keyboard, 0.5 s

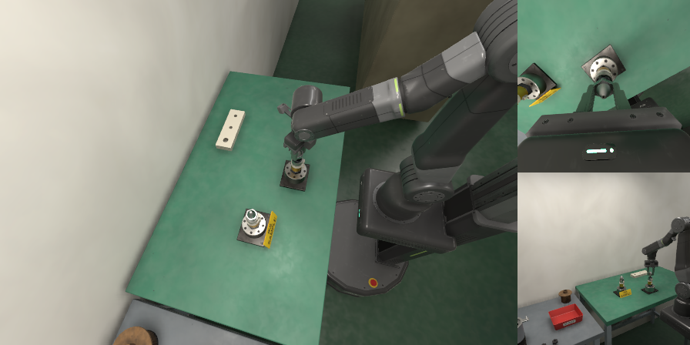R 96 668 435, 0 100 1, 71 0 71, 33. Base. Camera 1683, -5 88 48, 100 6 0

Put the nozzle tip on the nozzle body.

> d1 f11 x10
